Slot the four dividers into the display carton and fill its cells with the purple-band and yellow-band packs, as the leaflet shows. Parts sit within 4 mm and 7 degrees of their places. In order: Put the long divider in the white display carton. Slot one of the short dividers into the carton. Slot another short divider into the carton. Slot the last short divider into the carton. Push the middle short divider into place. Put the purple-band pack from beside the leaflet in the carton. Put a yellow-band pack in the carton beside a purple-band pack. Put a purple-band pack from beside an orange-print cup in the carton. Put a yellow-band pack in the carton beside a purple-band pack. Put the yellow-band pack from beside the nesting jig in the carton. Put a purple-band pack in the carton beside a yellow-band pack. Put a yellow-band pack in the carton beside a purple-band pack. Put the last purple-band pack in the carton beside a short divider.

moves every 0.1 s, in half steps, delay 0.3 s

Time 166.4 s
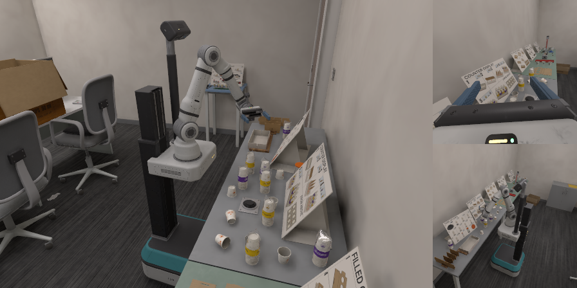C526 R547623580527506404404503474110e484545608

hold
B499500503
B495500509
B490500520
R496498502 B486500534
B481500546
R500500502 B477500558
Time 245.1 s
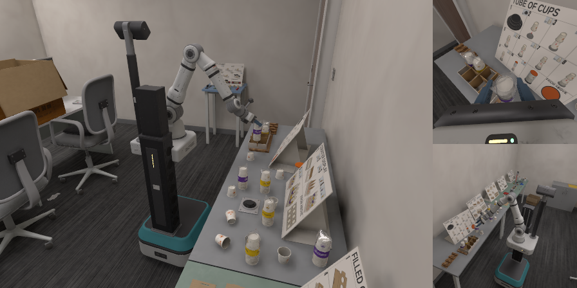C526 R558656650569563535546499411051e461546647

R499496534500492500500
R500498516500496500500
hold
R500500500
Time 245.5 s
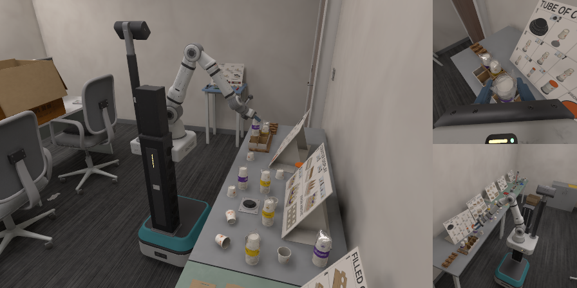C526 R558654664564563543556500417051e462546652

hold
R502500502
R514502508
R528502517
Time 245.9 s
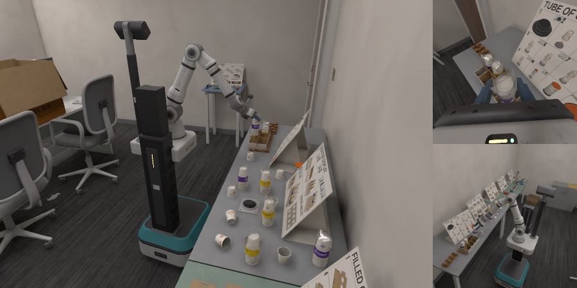C526 R558654666564563544557500418051e462546652

R545504531500500498500
R557506541
R557510541
R549514533502500500500
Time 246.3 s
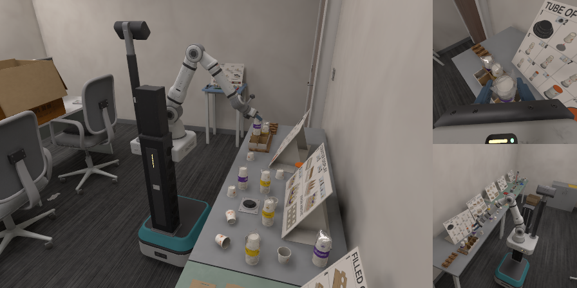C526 R562655668564563544557499418051e464547653

R530520519
R514528510
R506540504
R502550502
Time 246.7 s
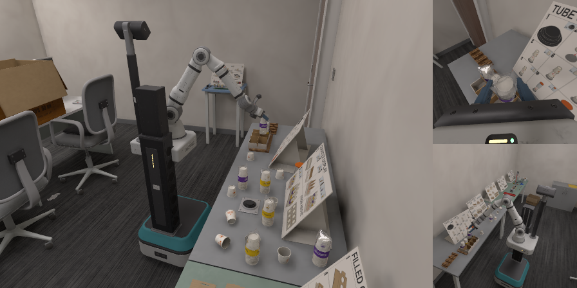C526 R573658676564563545557500418051e473551656

R500558500
R500560498
R500554498
R500544500
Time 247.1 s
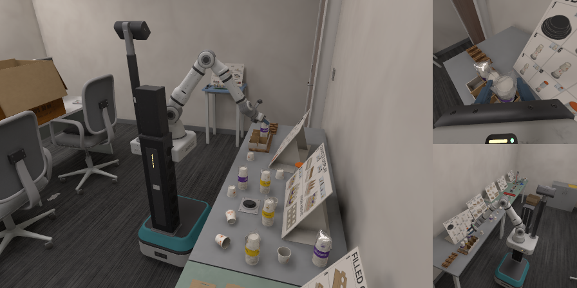C526 R575667677564562545557500418051e480556656

R500528500
R500514500
R500504500
hold
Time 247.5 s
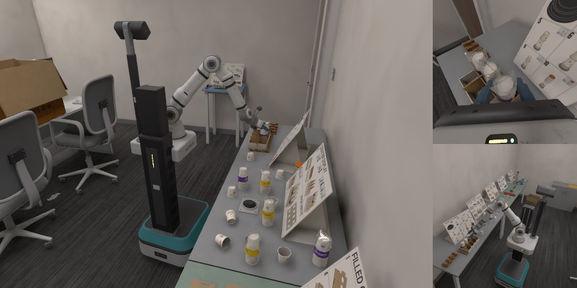C526 R575678677564562545557500418051e487562655

hold
R500504500
R500508500
R500508500
R500500500
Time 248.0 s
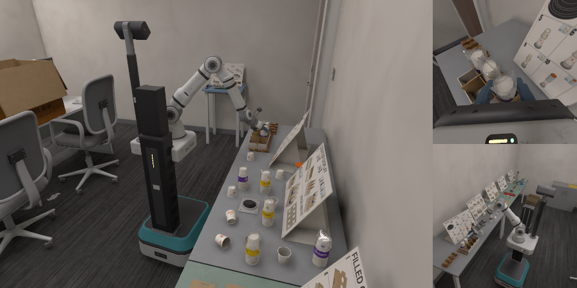C526 R575679677564563545557500418051e489563655

hold
hold
hold
hold
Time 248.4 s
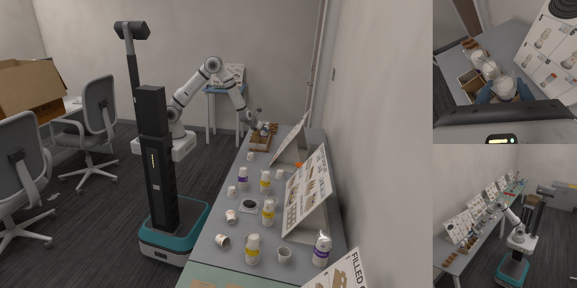C526 R575680677564562545557500418051e489563655

hold
R500500500500500500510
R500500498500500500507
hold
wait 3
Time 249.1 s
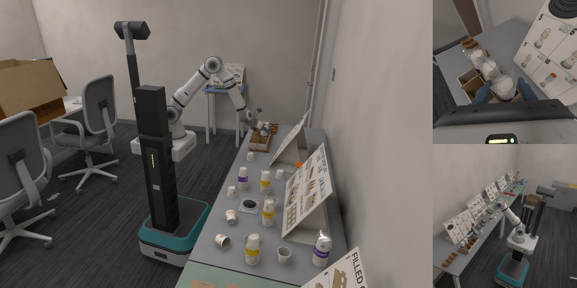C526 R575680677564562545557500418061e489563655

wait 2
R492492496
R486480490
R478460484
R474444481500500500516
R475436475500502500500
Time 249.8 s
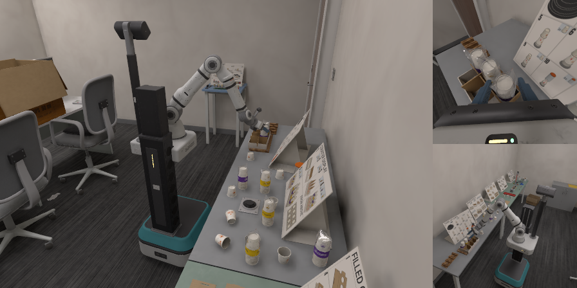C526 R574679676564563545557500418058e488563655

R481438466500504500500
R485456450498508502500
R487476432498512502500
R484492420500514502500
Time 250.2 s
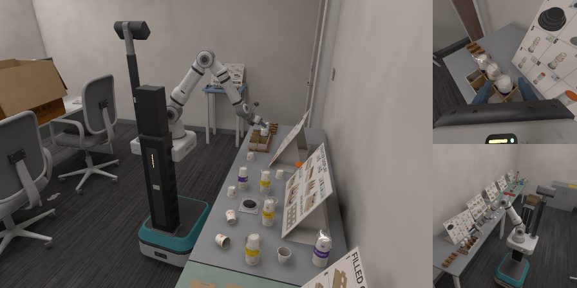C526 R568665670565562544556500417067e476553653

R484500412500516502500
R482504410498516502500
R482506410498516504500
R482506408498518504500
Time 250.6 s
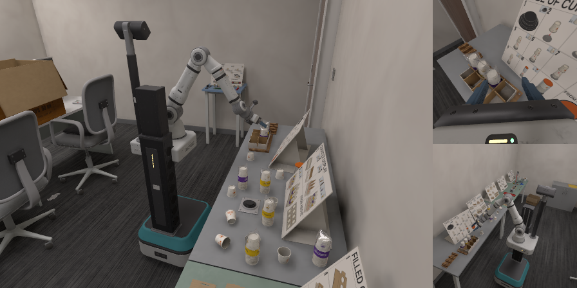C526 R565662656568563538549500413074e471551649

R484506408498518502500
R482506408498516502500
R482506408498516504500
R482504410498518504500
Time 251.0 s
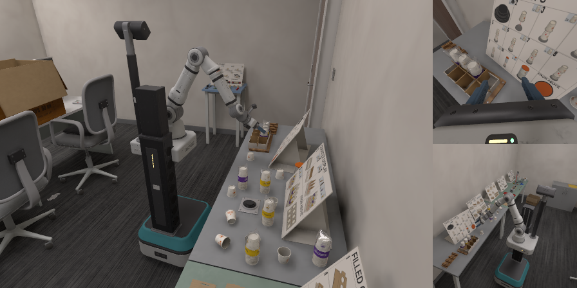C526 R561663634571565527536500407074e468550641

R482504410498518502500
R482506408500518502500
R482506408500518502500
R482504410498516504500
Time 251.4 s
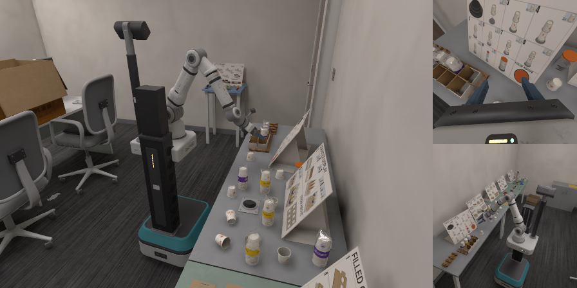C526 R557664614572567517524500403074e465551634

R480504410498516504500
R480504408500518502500
R480506408500518502500
R482506410498516504500
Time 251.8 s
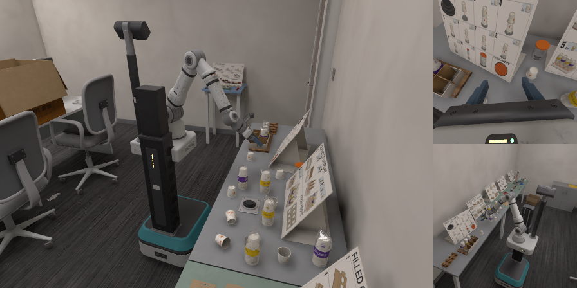C526 R553665596572569509513500401074e464553628

R482504410498516504500
R480504408500518502500
R480504408500518502500
R480504410500518504500
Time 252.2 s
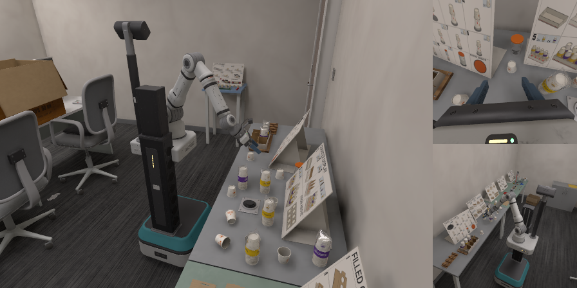C526 R549666577571570500501500400074e463555621

R480504412500516504500
R482504416500516502500
R484504426500514502500
R489502446498510502500
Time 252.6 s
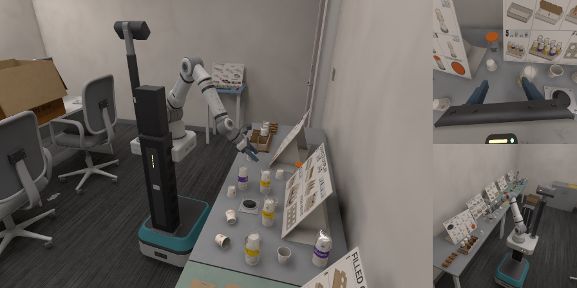C526 R544667554569572491486500401074e462560611

R493502468498506500500
R496500486500504500500
hold
hold
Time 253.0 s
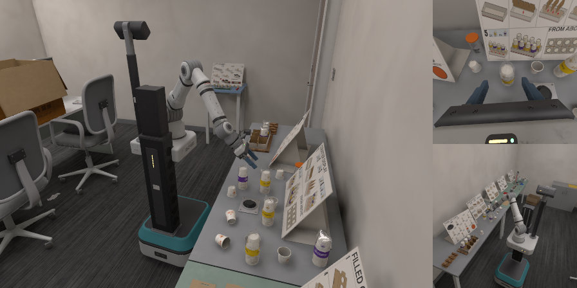C526 R541668543567572485479500402074e461562607

R502500500
hold
R510508500
R522518498
R540534493
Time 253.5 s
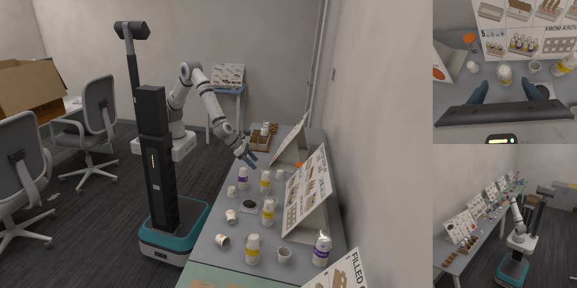C526 R541668541567572485478500403074e461563606

R550542489
R548544491
R540536493500500500483
R526524495
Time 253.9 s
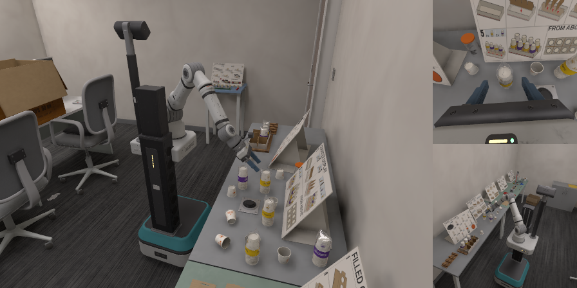C526 R547674540567573485478500402074e467569603

R514512498
R506504500498500500500
hold
hold
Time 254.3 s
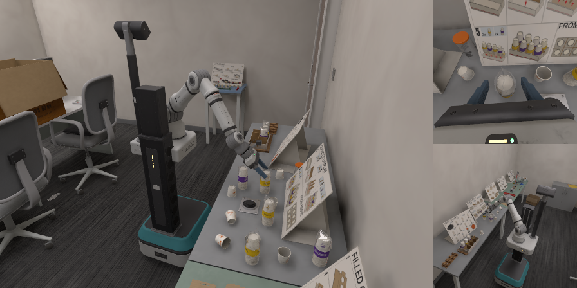C526 R554680539567573485478500402066e471574601

R498498500500500500485
hold
R500500500
hold
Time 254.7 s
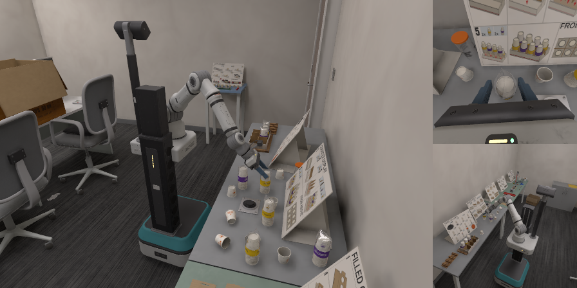C526 R555681539567573484478499402057e472575600

R500500500500500500492
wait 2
R500486500
R500468500
R500442504
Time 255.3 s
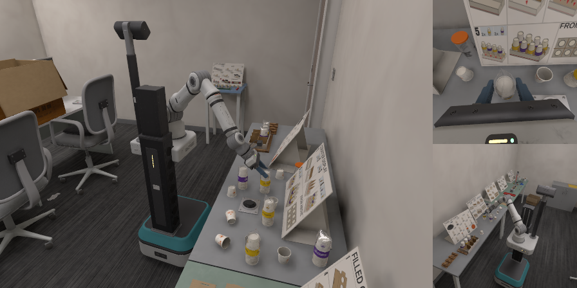C526 R555681539567573485478499402047e472575600

R500426510500498500500
R501430528500494500500
R499444548500490500500
R500464570500486500500
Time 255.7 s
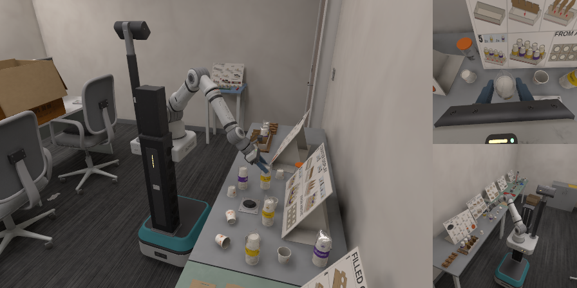C526 R555672539567573485478499402047e470571603

R500482586500480500500
R502492596500478500500
R500494596502480500500
R500494596502480502500
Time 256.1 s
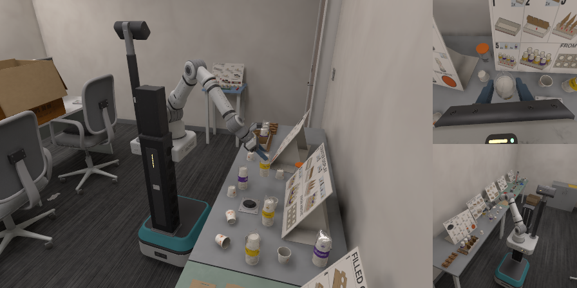C526 R555662551568573490487499401047e466562611

R500494596500478502500
R500494598500478500500
R498494598500478500500
R498494596500480500500
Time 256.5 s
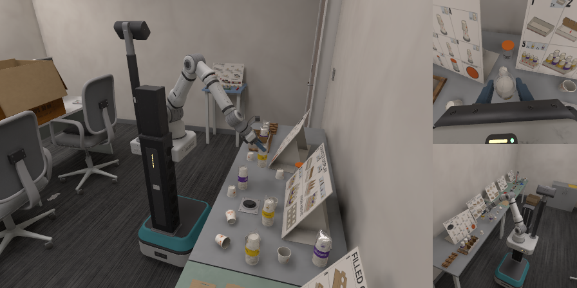C526 R555660575568573502504499400047e464555621

R500494596502480500500
R500494596502478500500
R498494596500478500500
R498494596500478500500
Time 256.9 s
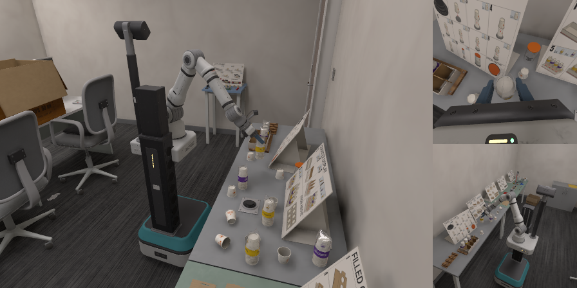C526 R555659596567573513519499402047e462551630

R498494596500480500500
R498494594502480500500
R498494596502478500500
R498494596500478500504
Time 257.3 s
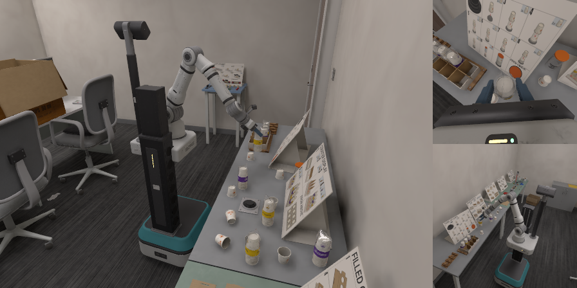C526 R555657617564573523535499406047e461548637

R498494594500480500500
R498492588500482500500
R498494578502482500500
R499496556502486500500
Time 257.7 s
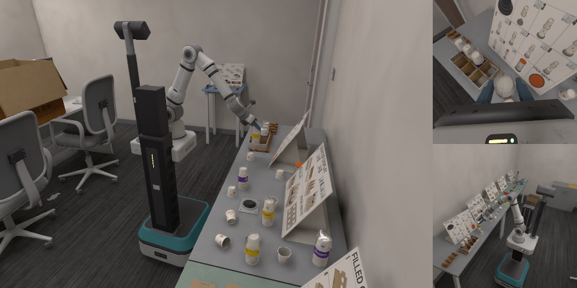C526 R554656638560573533549499413047e460546644

R499498534500492500500
R498498516
hold
hold
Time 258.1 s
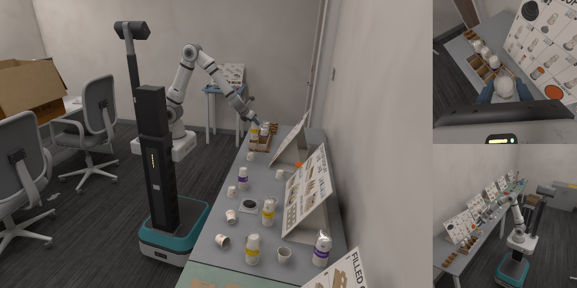C526 R554655650557573539557499418048e460545648

hold
R514502510
R530502519502500500500
R547504531
R557506539502498500500
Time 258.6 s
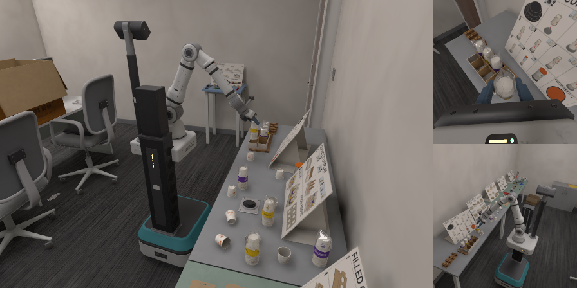C526 R554655651556573539558499418048e459545649

R557508539
R547512533502500498500
R528518521
R514528510
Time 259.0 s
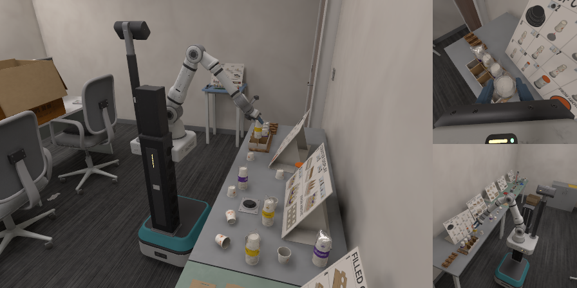C526 R565657659556573540558500419048e468549650

R506540504
R502550502
R500558500
R500562500
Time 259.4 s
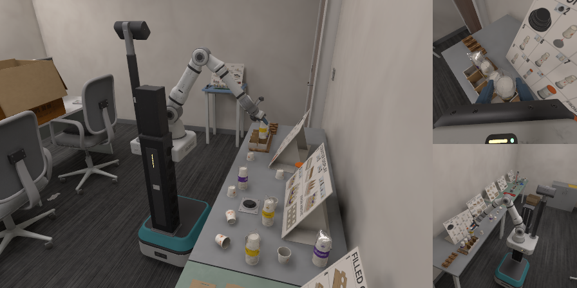C526 R570661662556572541558500419048e473552651

R500554500
R500542500
R500526500
R500516500
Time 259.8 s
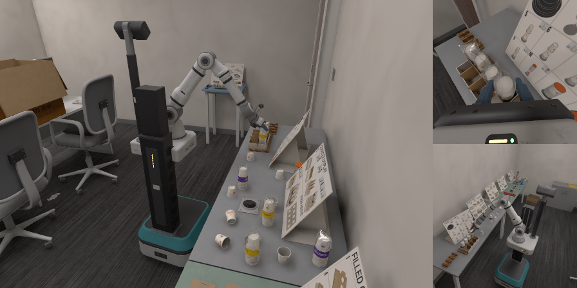C526 R571673663556572541558500419048e481557650

hold
hold
hold
R500502498
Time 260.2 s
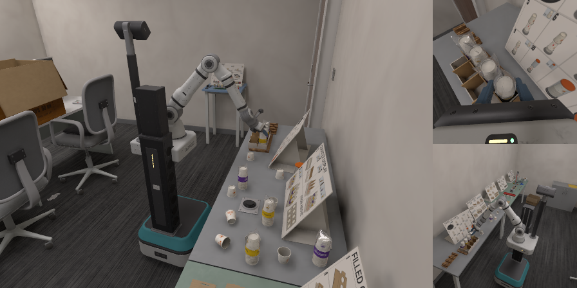C526 R571680663556572541558500419048e485561649

R500506498
R500500500
hold
hold
hold
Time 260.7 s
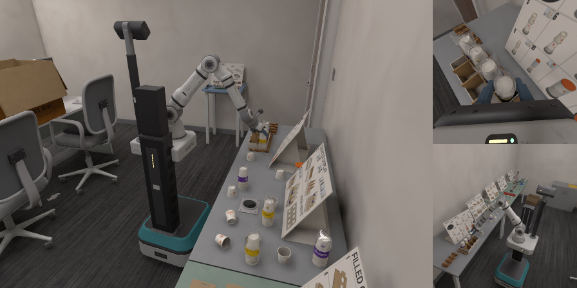C526 R571680663557572541558500419048e486561649

hold
hold
R500500500500500500510
R500500500500500500508
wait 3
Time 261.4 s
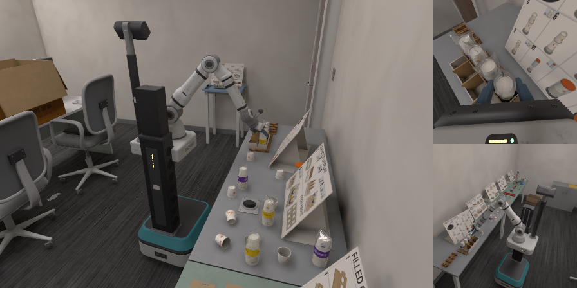C526 R571680663556572541558500419048e486561649

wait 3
R492492494
R486480490
R478460484
R474446481500500500519
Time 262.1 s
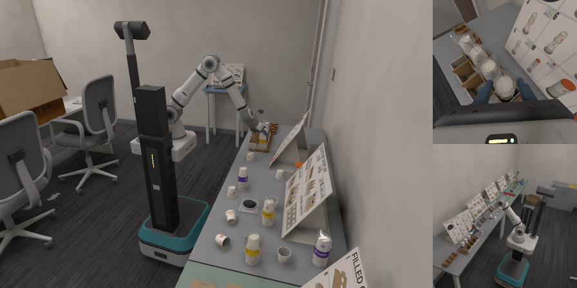C526 R570679662556572541558500419056e485560649

R477438474500502500500
R481438466500506500500
R487454450502510500500
R489472434502512500500
